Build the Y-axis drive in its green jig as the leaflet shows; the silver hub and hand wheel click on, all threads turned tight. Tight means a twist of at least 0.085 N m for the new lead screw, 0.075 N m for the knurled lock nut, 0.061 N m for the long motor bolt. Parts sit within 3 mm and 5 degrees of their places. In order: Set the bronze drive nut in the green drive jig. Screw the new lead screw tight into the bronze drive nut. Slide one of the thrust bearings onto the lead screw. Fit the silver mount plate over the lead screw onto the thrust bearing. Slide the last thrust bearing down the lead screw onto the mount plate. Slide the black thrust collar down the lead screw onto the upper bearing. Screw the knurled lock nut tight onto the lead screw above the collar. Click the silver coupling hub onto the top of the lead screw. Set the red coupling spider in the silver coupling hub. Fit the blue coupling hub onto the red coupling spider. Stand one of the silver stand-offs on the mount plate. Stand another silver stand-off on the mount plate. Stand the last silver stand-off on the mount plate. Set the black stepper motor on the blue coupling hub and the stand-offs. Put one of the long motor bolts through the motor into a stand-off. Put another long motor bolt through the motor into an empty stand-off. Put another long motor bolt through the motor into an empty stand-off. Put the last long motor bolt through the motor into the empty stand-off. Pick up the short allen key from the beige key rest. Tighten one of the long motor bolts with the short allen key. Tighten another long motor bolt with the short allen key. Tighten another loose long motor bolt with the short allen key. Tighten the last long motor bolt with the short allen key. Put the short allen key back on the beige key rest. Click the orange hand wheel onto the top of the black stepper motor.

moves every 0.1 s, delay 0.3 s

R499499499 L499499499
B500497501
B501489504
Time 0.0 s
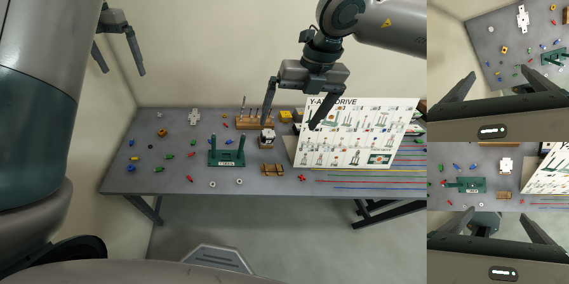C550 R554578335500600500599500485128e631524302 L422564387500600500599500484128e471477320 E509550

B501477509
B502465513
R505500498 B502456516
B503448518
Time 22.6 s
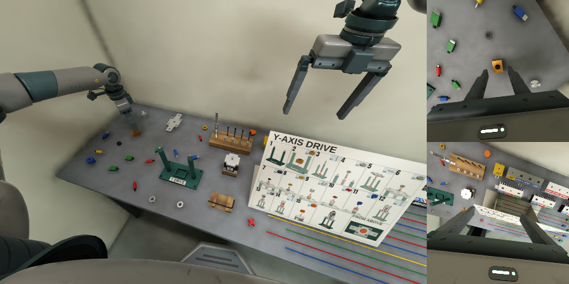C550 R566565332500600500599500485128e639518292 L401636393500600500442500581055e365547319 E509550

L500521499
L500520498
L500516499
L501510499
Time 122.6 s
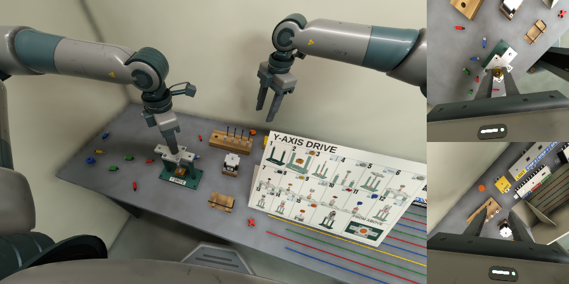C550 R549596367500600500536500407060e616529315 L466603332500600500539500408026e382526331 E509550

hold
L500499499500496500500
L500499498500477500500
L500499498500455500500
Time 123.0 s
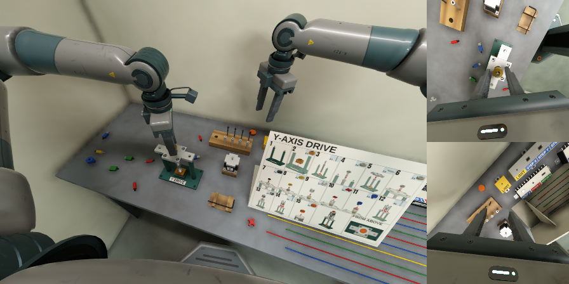C550 R549596367500600500536500407060e616530315 L466603332500600500519500402039e382526331 E509550

L500499498501439500500e502496500
L500499499501433500500
L501499499500431500500e502491499
L501499499500431500500
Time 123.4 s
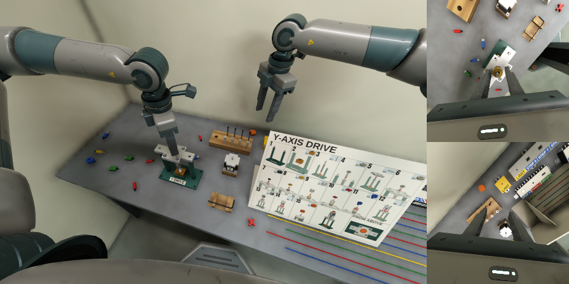C550 R549596367500600500536500407060e616530315 L466603332500600500541500409039e382525331 E509550

L501499499500430500500
L500499499500430500500e502493499
L500499499500430500500
L500499499500431500500
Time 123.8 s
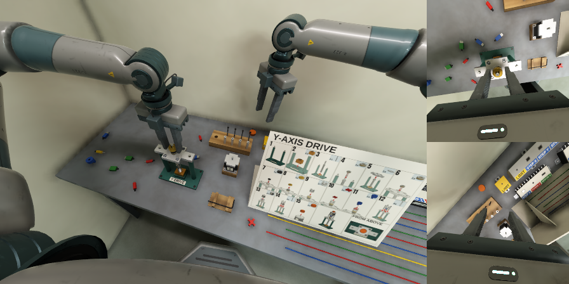C550 R549596367500600500536500407060e616530315 L466603332500600500597500476039e383523330 E509550

L501499499500431500500e502494500
L500499499500431500500
L500499499500430500500
L500499499501430500500e503493499
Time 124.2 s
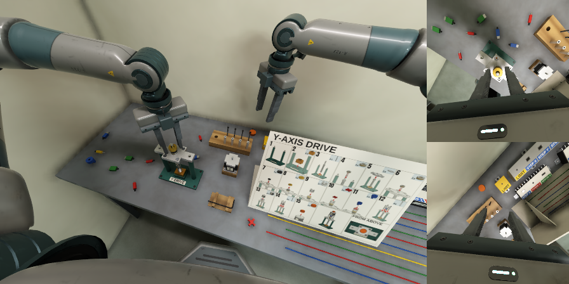C550 R549596367500600500536500407060e616530315 L466603332500600500583500556039e383521330 E509550

L501499499501430500500
L501499499500431500500e504491499
L501499499500431500500
L500499499500431500500
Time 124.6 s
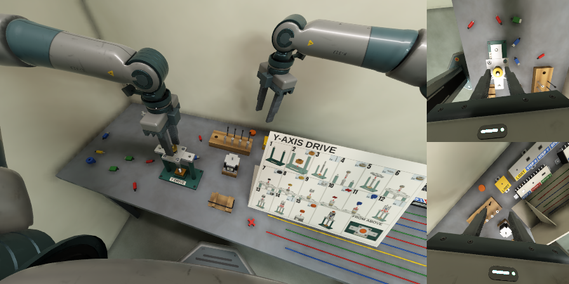C550 R549596367500600500536500407060e616530315 L466603332500600500524500597039e383519329 E509550

L500499498500430500500e504492499
L500499498500430500500
L500499499500430501500
L501499499500431501500e505492500
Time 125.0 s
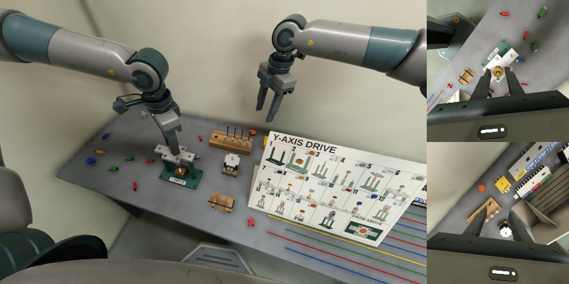C550 R549596367500600500536500407060e616530315 L466603332500600500445500583039e384516329 E509550

L501499499501431501500
L500499499501430500500e505490498
L500499498501430500500
L500499499500430500500e504490498
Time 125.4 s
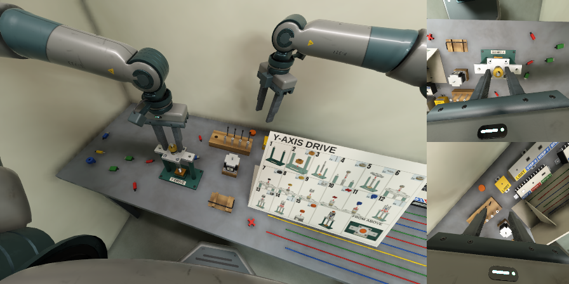C550 R549596367500600500536500407060e616530315 L466603332500600499400500505039e385513328 E509550

L500499499500431500500
L500499499500435500500
L501499499500454500500
L500499499500475500461
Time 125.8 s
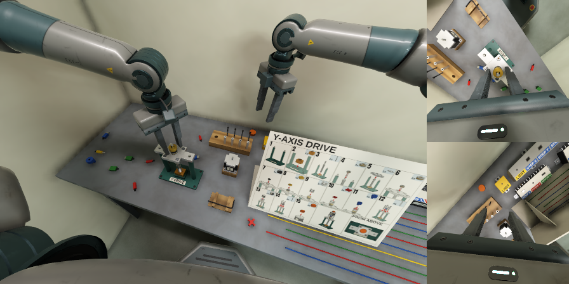C550 R549596367500600500536500407060e616530315 L466603332500600500430500429039e386509327 E509550

hold
hold
hold
hold
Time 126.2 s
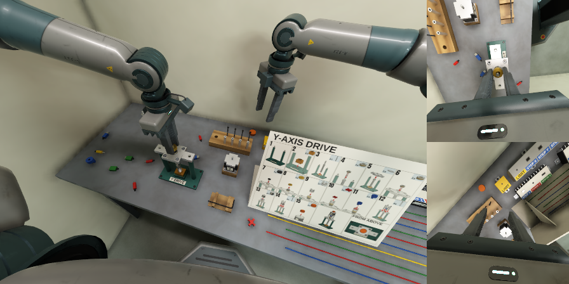C550 R549596367500600500536500407060e616530315 L466603332500600500473500404026e386507327 E509550

hold
L500500499500524500500e502501502
L500500499500547500500
L500500499500563500500
L500500499500568500500e499511504
L500500499500569500500
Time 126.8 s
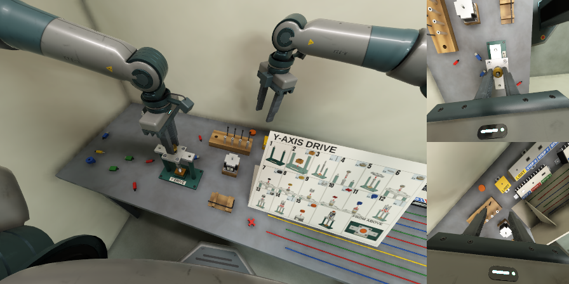C550 R549596367500600500536500407060e616530315 L466603332500600500468500405026e386507327 E509550

L500500499500570500500
L500500499500570500500e498510503
L501500499500570500500
L501500499500569500500e499508503
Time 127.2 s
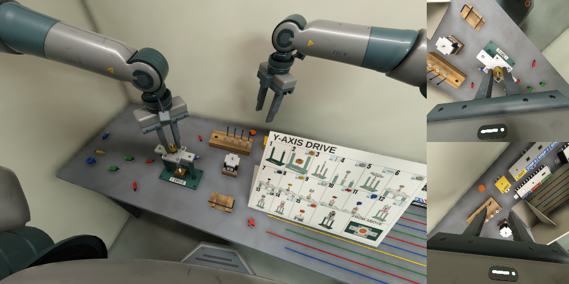C550 R549596367500600500536500407060e616530315 L466603332500600500411500455026e386510328 E509550

L501500499500569499500
L500500499500570499500e497509501
L500500499500570499500
L501500499500570499500
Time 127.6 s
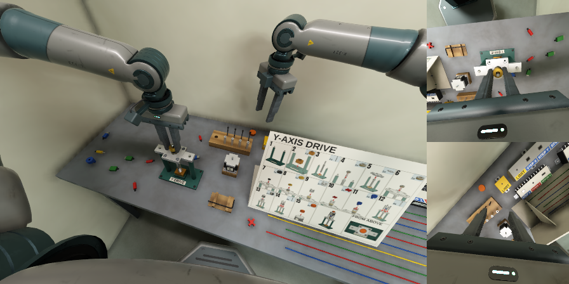C550 R549596367500600500536500407060e616530315 L466603332499600500407499536026e385513329 E509550

L501500499500570500500e499510503
L501500499500570500500
L501500498500570500500e499507502
L501500498499569500500
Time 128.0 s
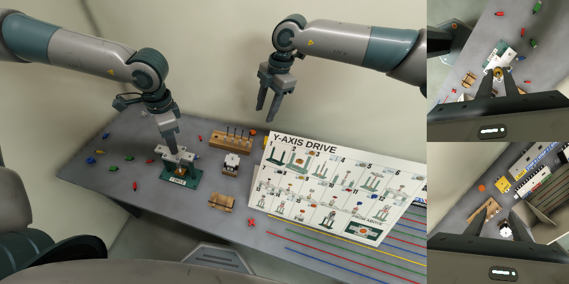C550 R549596367500600500536500407060e616530315 L466603332500600500454500589026e384516329 E509550

L501500499499569500500
L501500499499570500500e498508502
L501500498499570500500
L500500498500570500500
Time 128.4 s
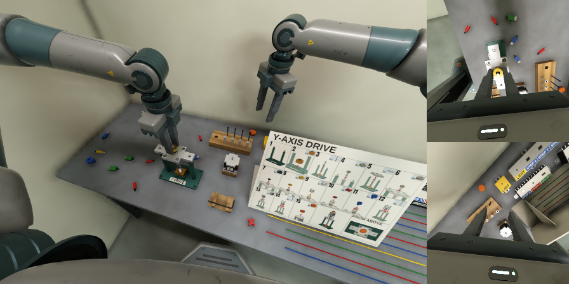C550 R549596367500600500536500407060e616530315 L466603332500600501545500589026e383519329 E509550

L500500498500570500500e499508502
L500500498500569500500
L500500498500569500500
L500500499500570500500e502509502
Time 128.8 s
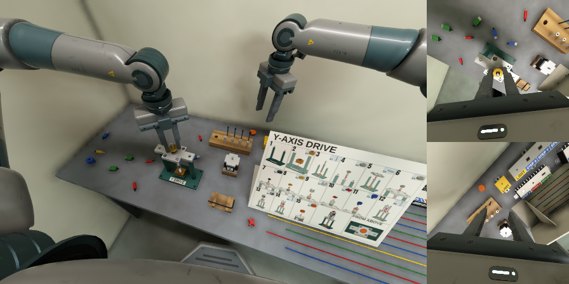C550 R549596367500600500536500407060e616530315 L466603333500600500593500537026e383521330 E509550

L500500499500570500500
L501500499500570500500e502506502
L501500499500566501500
L500500499500547501500
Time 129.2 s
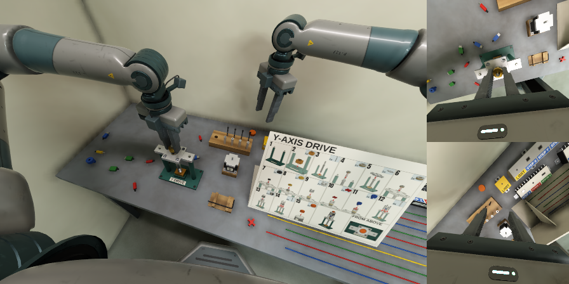C550 R549596367500600500536500407060e616530315 L466603332500600500585500447026e382524330 E509550

L500500499500524500513
L500499499500508500500
hold
hold
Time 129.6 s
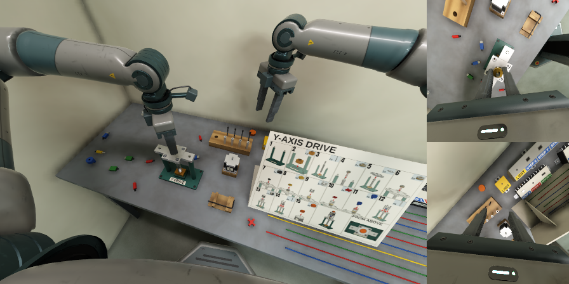C550 R549596367500600500536500407060e616530315 L466603332500600500530500405026e382526331 E509550

L501499499500496500500
L500499499500477500500e502498500
L500499499500455500500
L500499499501439500500e501493499
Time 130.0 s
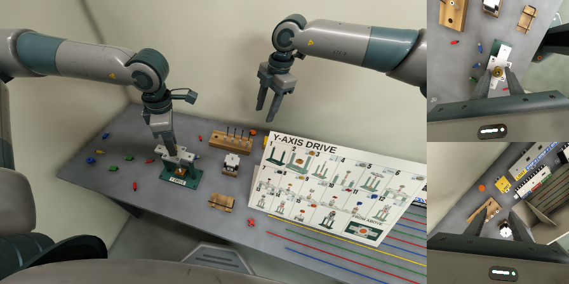C550 R549596367500600500536500407060e616530315 L466603332500600500517500402039e382527331 E509550

L500499499500432500500
L500499498500431500500e502493499
L501499499500430500500
L501499499500430500500e503494500
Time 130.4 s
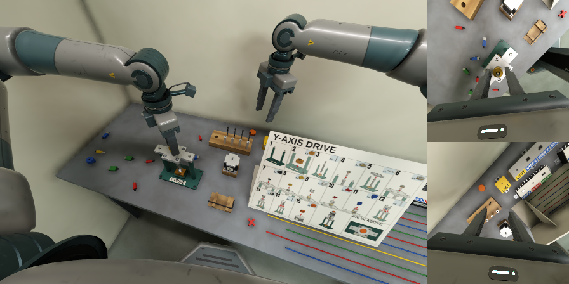C550 R549596367500600500536500407060e616530315 L466603332500600500556500417039e382525330 E509550

L501500499500430500500
L500499499500431500500e502493499
L500499498500431500500
L500499499500431500500e503493499
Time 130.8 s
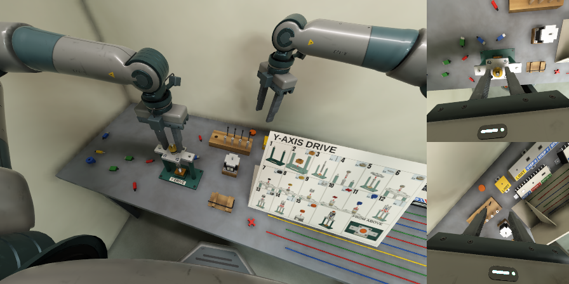C550 R549596367500600500536500407060e616530315 L466603332500600500599500486039e383523330 E509550

L500499498500430500500
L500499499500430500500e503493499
L501499499501430500500
L501499499501431500500e505493500
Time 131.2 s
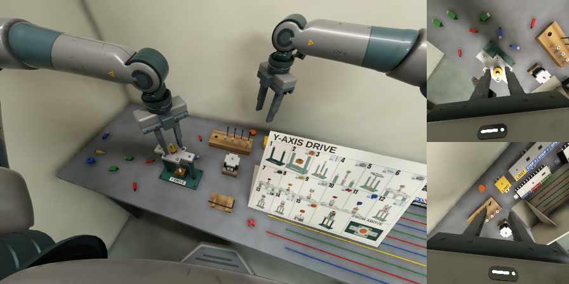C550 R549596367500600500536500407060e616530315 L466603332500600500577500564039e383520330 E509550

L500500499500431500500
L500499499500431500500e503492499
L500499499500430500500
L501499499500430500500e504490499
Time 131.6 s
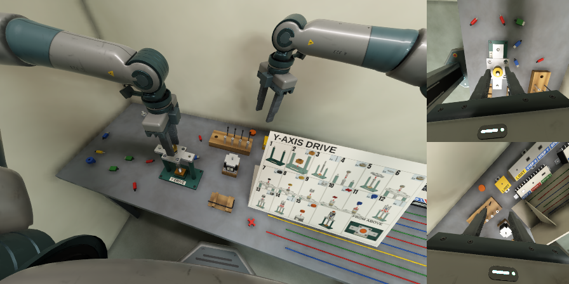C550 R549596367500600500536500407060e616530315 L466603332500600500504500600039e384518329 E509550

L501499499500430500500
L500499499500431501500
L500499499500431501500e504493500
L500499499501430500500
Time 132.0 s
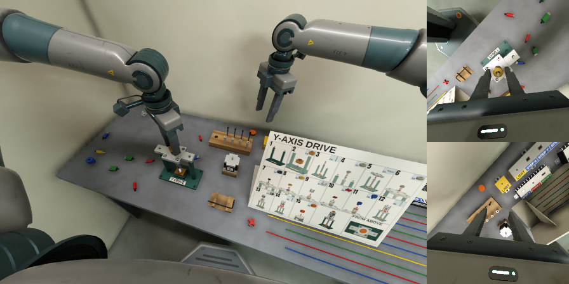C550 R549596367500600500536500407060e616530315 L466603332500600500429500571039e384515329 E509550

L500499499501430500500e504490498
L500499498501430500500
L500499498500431500500
L501499499500431500500e505490499
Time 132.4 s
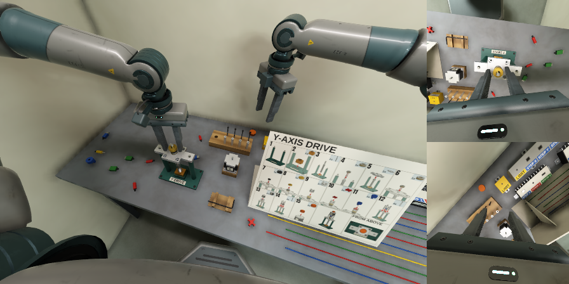C550 R549596367500600500536500407060e616530315 L466603332500600500400500495039e385512328 E509550

L501499499500434500500
L501499499500453500500
L500499499500476500461
L500499499500492500500
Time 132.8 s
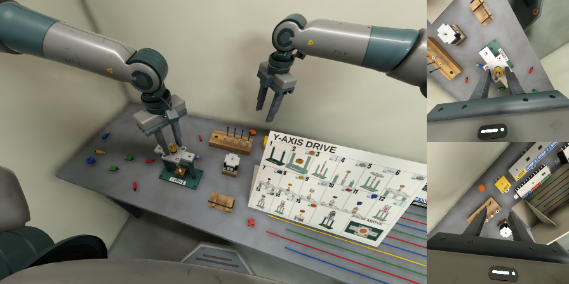C550 R549596367500600500536500407060e616530315 L466603332500600500436500423039e386509327 E509550

hold
L500499499
hold
hold
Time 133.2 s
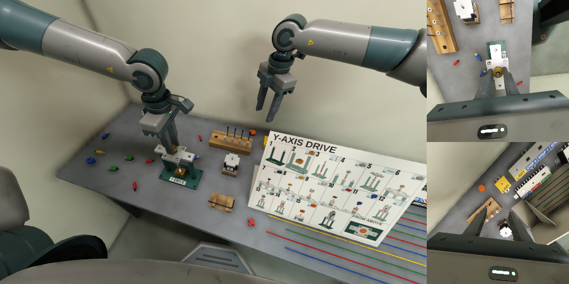C550 R549596367500600500536500407060e616530315 L466603332500600500473500404026e386507327 E509550

L500499499500523500500
L500499499500546500500e501508503
L500499499500563500500
L500499499500568500500e499509503
L500499499500569500500
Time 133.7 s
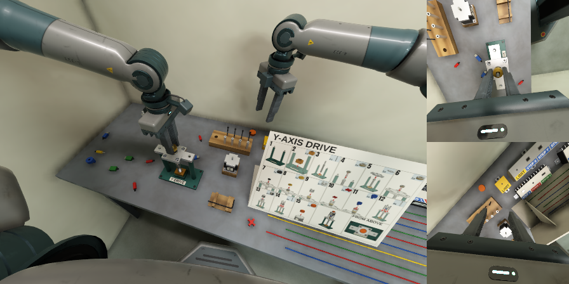C550 R549596367500600500536500407060e616530315 L466603332500600500467500406026e386507327 E509550

L500499499500570500500e499509503
L500499499500570500500
L501499499500570500500e499509503
L501499499500570500500
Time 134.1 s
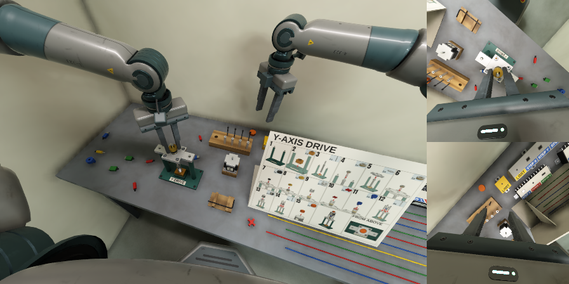C550 R549596367500600500536500407060e616530315 L466603332500600500406500465026e385511328 E509550

L501499499500570500500e499508503
L501499499500569500500
L500500499500569499500e498507501
L501500499500569499500
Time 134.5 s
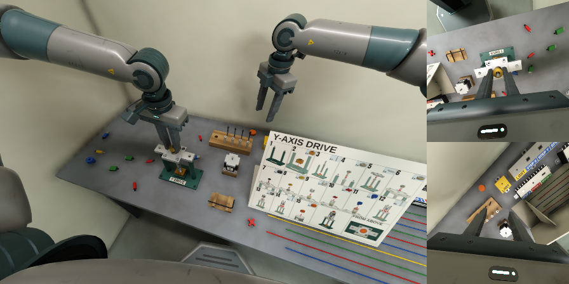C550 R549596367500600500536500407060e616530315 L466603332500600500411500546026e385513328 E509550

L501500499500570500500
L501499499500570500500e499510503
L501500499500570500500
L501500499500570499500e498508501
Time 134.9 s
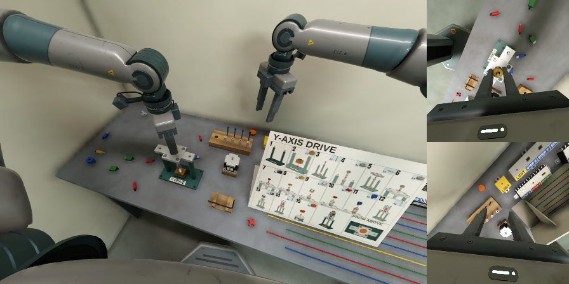C550 R549596367500600500536500407060e616530315 L466603332500600500474500597026e384516329 E509550

L501500498500570500500
L501500498500569500500
L501500498499569500500e498508502
L501500499499569500500
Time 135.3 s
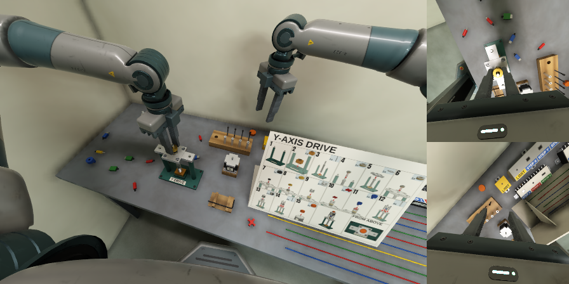C550 R549596367500600500536500407060e616530315 L466603332500600500555500584026e383519330 E509550

L500499498499570500500
L500499498500570500500e500509502
L500500498500570500500
L500500499499570500500e501506502
